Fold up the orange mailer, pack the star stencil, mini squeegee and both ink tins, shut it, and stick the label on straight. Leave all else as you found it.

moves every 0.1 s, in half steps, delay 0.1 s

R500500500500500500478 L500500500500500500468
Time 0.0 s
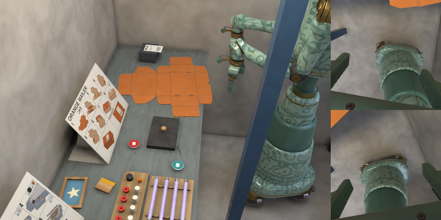C542 R602762656500600500539500592110e674709649 L589758579501600500539500592110e652715547

R512494511501496503500 L520496521502492504500
R531484530503488506477 L552488551503482511460e539504492
R557476554504482509500 L573484570503476515467e540506475
R576468569501482510478 L580484574505474515500e539502481
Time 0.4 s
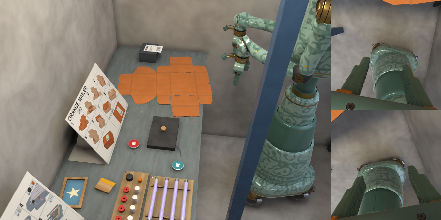C542 R606760660496600502533500594067e678710650 L596756586495600501530500595045e656716547

R572468567502482508500 L559488555506480510500e527500493
R554476554504482509500 L523496525
R532488532503488506500
R512496511 L498500499
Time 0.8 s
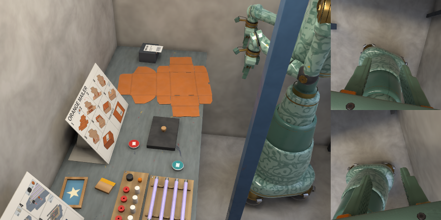C542 R621754673488599503520500598045e697715657 L606754595489599503519499598045e662716544

hold
R500498500
hold
hold
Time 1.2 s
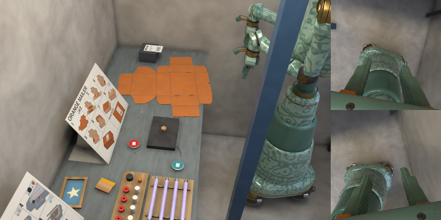C542 R621754673488599503520500598045e697715657 L606754595489599503519499598045e662716544

Le492502491
Le478502478
R500500500 L500500500e472500472
Le480500482
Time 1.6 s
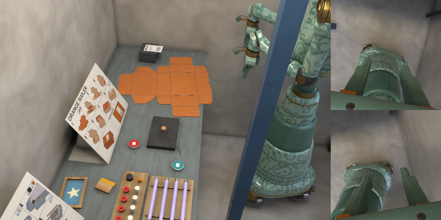C542 R621754673488599503520500598045e697715657 L606754595489599503519499598045e660716542

hold
hold
L500500500
B501500501
B504500502
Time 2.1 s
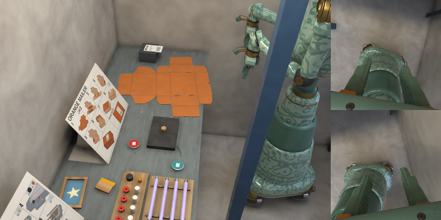C542 R621754674488599503520499598045e697715657 L606754595489599503519499598045e657716540

B508500504
B511501505
B515501507
B518501509
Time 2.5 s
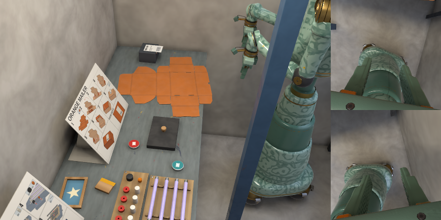C542 R616754674488599503519500598045e691715659 L602754595489599503518499598045e653716541

B521501511
B524501512
B526502513
B528502514
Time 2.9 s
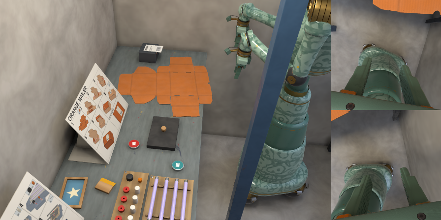C542 R604754675488599502515499599045e678715662 L592754596489599502515499599045e645716543

B531502515
B532502516
B533502516
B534502517
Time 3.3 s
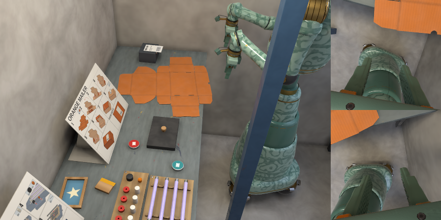C542 R589754675488599502511499599045e666715665 L581754595489599502510499599045e637716545

B534502517
B534502517
B533502517
B532502516
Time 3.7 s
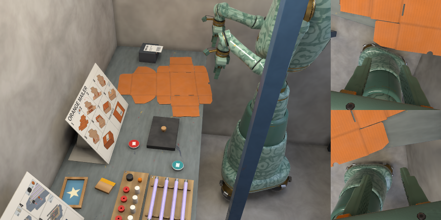C542 R571754674488599501506499600045e648715669 L567754595489599501505499600045e625716547

B531502515
B530502514
B528502514
B525501513
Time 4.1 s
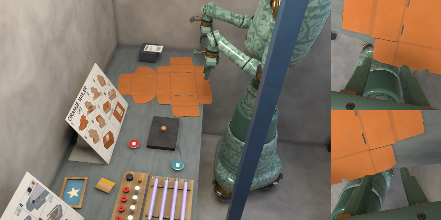C542 R554754673488599501501499600045e631715671 L553754593489599501500499600045e614716549

B522501511
B520501509
B517501508
B513501507
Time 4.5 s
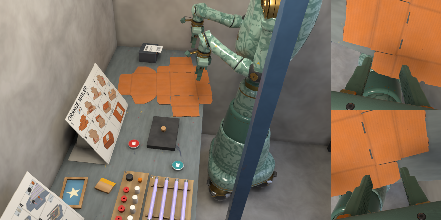C542 R541754672488599500497499600045e618715672 L544754592489599500497499600045e606716550

B509500505
B506500503
hold
hold
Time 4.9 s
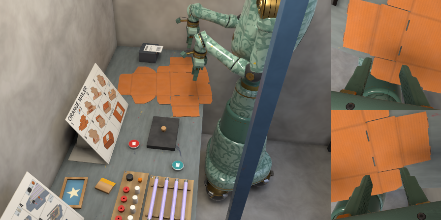C542 R536754671488599500496499600045e613715673 L539754591489599500495499600045e602716550

hold
hold
R500510500e500510500 L500508500e500510500
R500524500e500524500 L500524500e500524500
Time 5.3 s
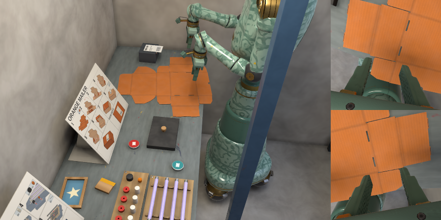C542 R536754671488599500496499600045e613715673 L539754591488599500495499600045e602716550

R500538500e500536500 L500540500e500536500
R500550500e501540503 L500550500e499540495
R500548500e501542503 L500548500e499540495
R500542500e499540502 L500542500e499540497
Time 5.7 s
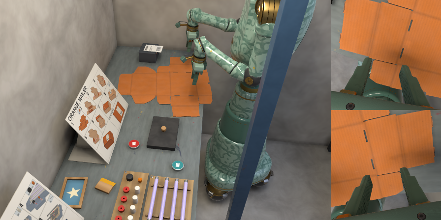C542 R536762671488599500496499600045e613722673 L539763591489599500495499600045e602723549

R500540500e499540502 L502540501e498540499
R500538500e500542500 L502538501e500540500
R501538498e499542497 L500538500e499540502
R501534498e499542497 L498534499e501540503
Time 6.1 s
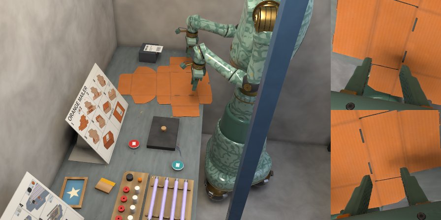C542 R536772671488599500496499600045e613734673 L540773591488599500495499600045e602734549

R500524500e497540494 L500524500e502538508
hold
L500500500
hold
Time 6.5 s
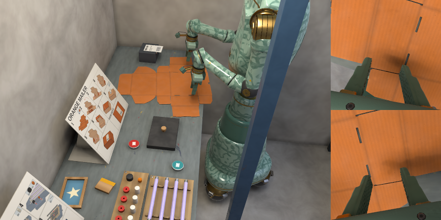C542 R536777671488599500496500600045e613739672 L539777591488599500495499600045e603740550

hold
hold
R484534504499502497500 L486524501499502497500
R468566507499504495500 L474546501
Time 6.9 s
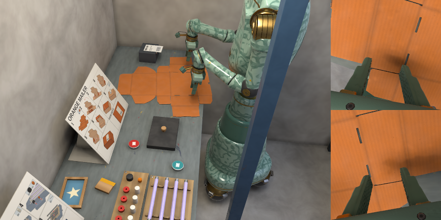C542 R536777671488599500496499600045e613738673 L539777591488599500495499600045e602739550

R470580508 L467562502499502497500
R481578505501502498500 L467570502499504497500
R491552504 L479558500
R497524501 L494540499
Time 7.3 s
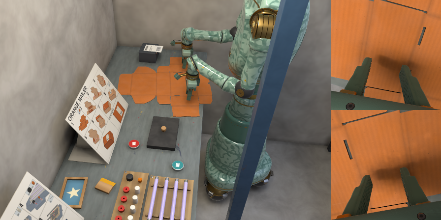C542 R530793672492600500498500600045e607737677 L533790592491600499497501600045e594739547

L501526498
L500516500
L498512499
hold
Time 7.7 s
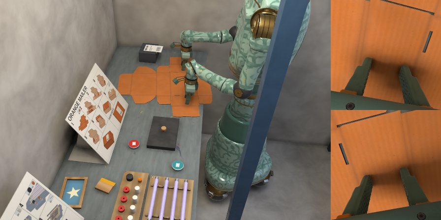C542 R529795672491600500498500600045e606737678 L532795592491600500498500600044e592738546

hold
R504508498498504499500 L486512496500506500500
R507508495498510499500 L473512494500512500500
R509508492501516498500 L461512491500516500500
R510508490499518497500 L454512492499518502500
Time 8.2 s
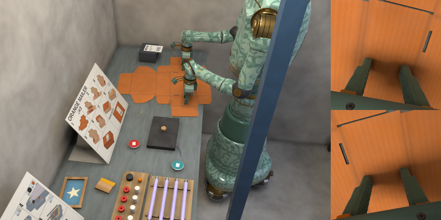C542 R530795672490600500502500600045e607737677 L530795591492600500502500600045e590738546

R511508488499518497500 L450512490499518502500
R511508485499518497500 L452512491499518502500
R510508487498518499500 L456512493499516502500
R507508488500514500500 L466512492499512502500
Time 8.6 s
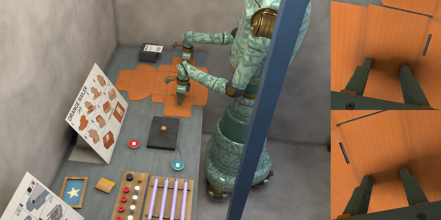C542 R532795670491600502515500599045e609738674 L521795591492600502516500599045e581736545

R504508493501508498500 L478512494499508502500
R502506497 L489508496
R501490498 L493492496e497500489
R504472498498500499500 L499470495
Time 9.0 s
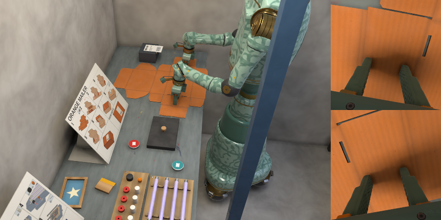C542 R533795669491600502522500598045e610738671 L517795590493600502523500597045e577735544

R515452497498498499500 L519448495502498501500
R532444500497498498500 L543444490503498499500
R552454502495498497500e535502483 L564458486503498495500
R566470501494496494500e547502486 L574474483502496492500
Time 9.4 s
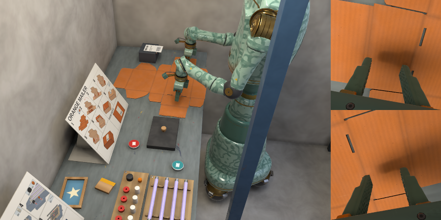C542 R536786669492600500521501598045e613739668 L521786589492600503522498598045e581736542

R572480500492496493500 L580482481503496490500
R572484500492496493500 L580484481505496491500
R560488500492494493500 L566488485505496491500
R544492500494496494500e526500499 L548492489505496491500
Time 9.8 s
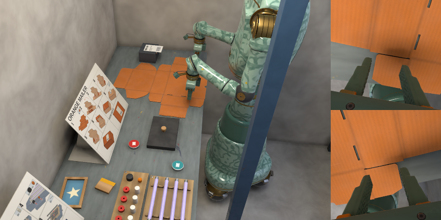C542 R551780669495600495518506598045e625739664 L537781585498600507519494598045e595738538

R523496500496498495500e513500505 L525498493
Re501500503 L508500498
hold
hold
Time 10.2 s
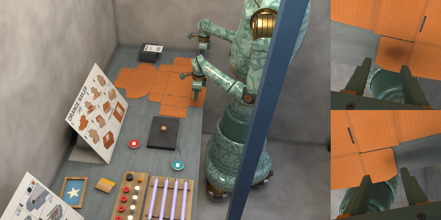C542 R557779669498600491516509598045e629739664 L544780583501600509517491598045e601738537

R500524500 L499524502
R500548500 L496548502
R500560500500502500500 L497558501
R500562500 L499560502
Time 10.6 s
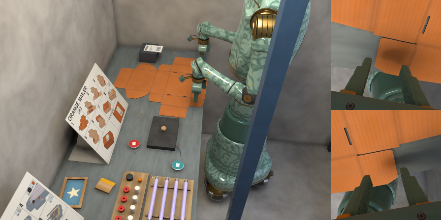C542 R557784668499600491517509598045e630739667 L544785583501600508517491598045e600738536

R502548501 L499548502
R503532499 L497532501
R500518496500502500500 L499516502
R499506495 L501506505
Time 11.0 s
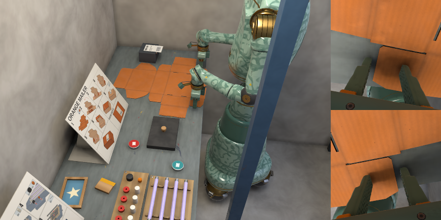C542 R558795668499600491517509598045e631739671 L543796584501600508517492598045e599738535

R497504489 L501506510
R496502484 L503506515
R496502479 L504504521
R496500484 L505502524
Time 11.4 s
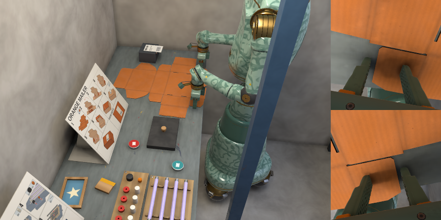C542 R557795667499600492518508598046e630739670 L543796584501600506517494598047e599738536

R499496490 L503498518
R498488492 L501490514
R499480490495500501500 L502480513507500500500
R498476487 L504474514508500498500
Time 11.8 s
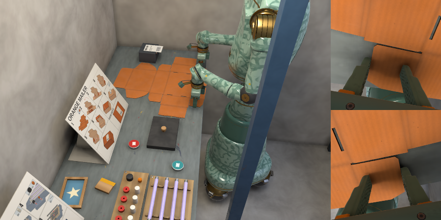C542 R557794666499600493518507598047e630739669 L544795586501600506517494598047e599739537

R497474485495498501500 L504474516
R497472482493498500500 L502472520507500500500
R496474479493500500500 L503472523
R495478476492500502500 L505476524508500498500
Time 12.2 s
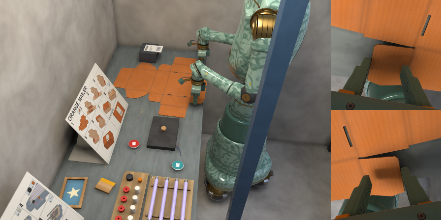C542 R557788665499600491518509598047e630739666 L544789587501600508517491598047e600739538

R497488482 L505488519
hold
L503502511
hold
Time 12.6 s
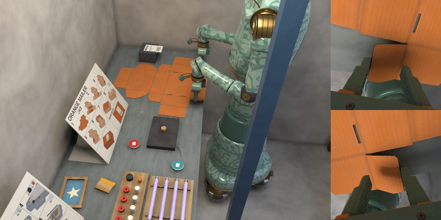C542 R557785663498599490518510598047e629739664 L544786589502600510517490598047e600739540

R498504492 L501502510
R499502502 L500502500507500500500
R500504512492500502500 L500504488510498499500
R503518523490500501500 L496516479510498499500
R506530526490500501500 L497530477508500498500
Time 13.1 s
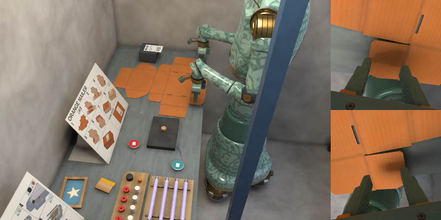C542 R557786665497599486518514597045e630739665 L544787587502599514516486598045e600739538

R502536513 L499538486505500499500
R500536500 L500536500
R498520487 L503520511
R497502482 L503502518
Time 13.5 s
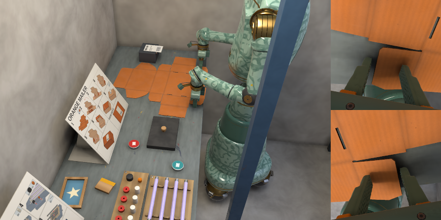C542 R557794667497599483518517597045e631739670 L543795585503599517516483597045e600738534

R497482482496500502500 L503482518504500500500
R496466479492500502500 L504466521510500499500
R495462472487500502500 L505460528513500498500
R495464465485500503500 L505464535515500497500
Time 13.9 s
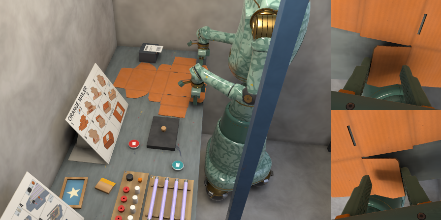C542 R557789664496598481518520596047e631739668 L544789588503598520516480597047e601738535

R494472462483500502500 L507472541515500497500
R493480459485500503500 L507478541515500497500
R491484456487500502500e495498488 L506484545513500498500
R492486454488500500500e496500502 L508486546512500500500
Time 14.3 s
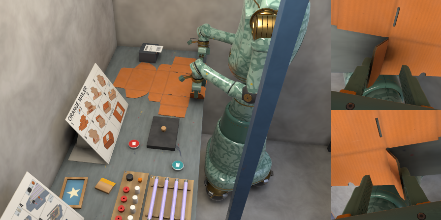C542 R555783655494595470517531594045e630739663 L545784597505595530515469594045e601739538

R493484459485500503500e498500515 L508484542515500497500
R495482465482500503500e500500507 L508482539518500497500
R493496459487500502500 L507496541513500498500
R492514454495500501500 L507514543
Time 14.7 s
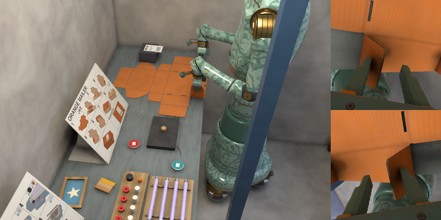C542 R553780646493591460517541590045e629739664 L547781606507591540515459590045e601739542

R494530462 L504530537
R496540475 L503540527
R498542487 L503542515
R500538496 L501538503502500501500
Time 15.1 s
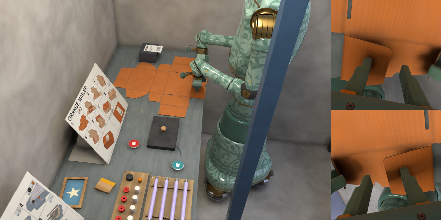C542 R552788638492591459516542589045e629739662 L548789614507591541515458590044e601739547

R502524501 L499522497
hold
hold
R501484505 L497492494492496514500
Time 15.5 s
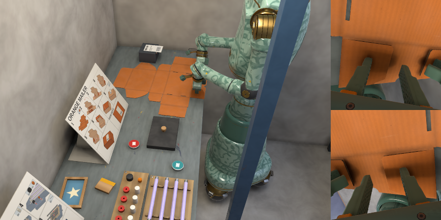C542 R552791638492591459516542589044e629739662 L548791614507590542515457589044e601739546

R503462511 L494478487485494526500
R505448531503500499500 L493474475483492529500
R508446551508500498500 L492484458484492532500
R506450566511500497500e492502514 L489504447484492532500
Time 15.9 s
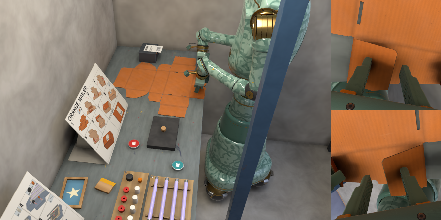C542 R553782643492591460517540590045e629739663 L547787609488594532517470594045e606739545

R501456574510500499500e485502519 L487522446484492532500
R488458576510500499500 L488522454484492532500
R476460574511498497500 L489514466486492529460
R457476567511498497500 L494508483490496517460
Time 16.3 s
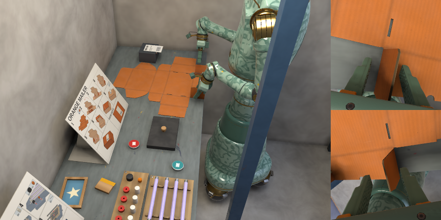C542 R552772659493594468517533593045e626739667 L544790599463591520517486598045e613738536

R439494557511500497500 L499504495496500507466
R430504550510502499500e427490523
R431508543510500499500
R458506524 L498502499500498500500e473500480
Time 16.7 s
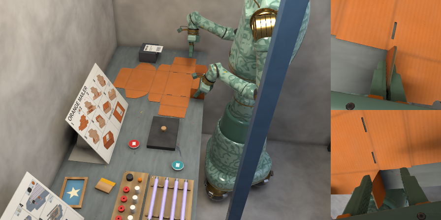C542 R539771672496597475517526595045e612738675 L544791597458589517517490598002e614737534

R486502508 Le443496458
Le433492452
R500498500 Le431488456
Le430484462
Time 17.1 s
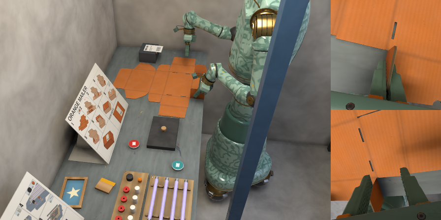C542 R535772674496597476517524596045e607737677 L543791597458589516516490598002e601736525

R495502501 L498502499499500497500e432482470
R466508511504500500500 L497500498497500485500e445490491
R434516518508500498500 L494498499495500472500
R419522516511502497500 L493498500495500465500
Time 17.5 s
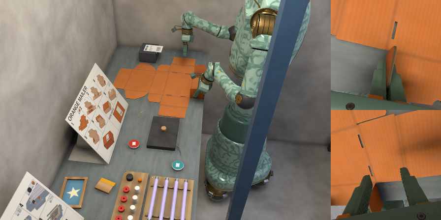C542 R530773675496598478517522596045e604736677 L543791597465592515515490598002e591733522

R417522508510502499500 L493498500494500462500
R425520503509500501500 L493498500494500462500
R432518502511500502500 L492500502493500464500
R442516504511500502500 L492500502494500462500
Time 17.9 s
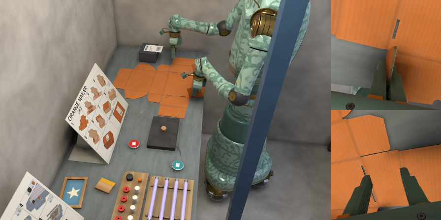C542 R513778677498599486518514597045e588730680 L541789597490599511513490599002e584734528

R457512503509500501500 L492502502494500462500e451492537
R475506499 L492504502494500462500e443486532
R491502499502500501500 L490504501494500462500
L490506501493500464500
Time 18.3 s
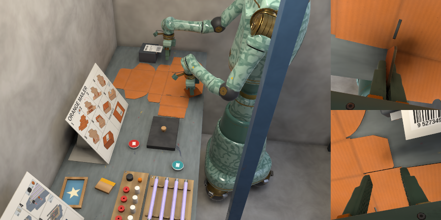C542 R506780678499600491518509598045e579724681 L539788598517598507511491599002e574732535

L490508501493500464500
L491508499493500464500
L491510499494500466500
L491512499493500468500
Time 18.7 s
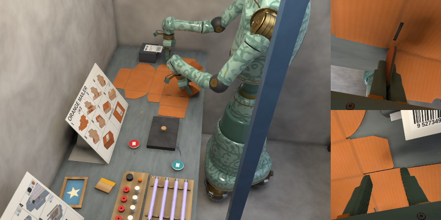C542 R505780678498600491518509598045e579724681 L537787598547588502508493599002e561727547

L491514499493500468500
L491514499493500468500
L494514499494500471500
L499512497496500484500
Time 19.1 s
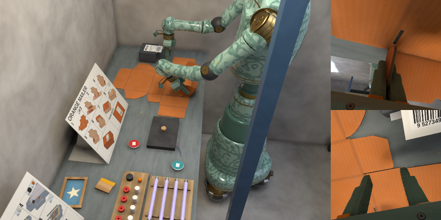C542 R506780678498600491518509598045e579724681 L535787599567575499507495600003e553720558

L504512498
hold
hold
hold
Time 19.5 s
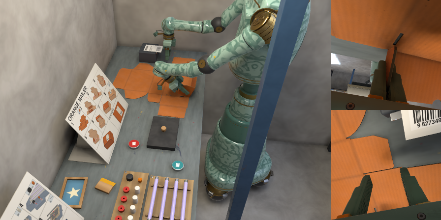C542 R505780678498600491518509598045e579724681 L534787599570571498507496600002e550716565

hold
hold
R498500499
hold
R498500499
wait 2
L506510497500500500540
L506510497500500500540
L504508500499500502531
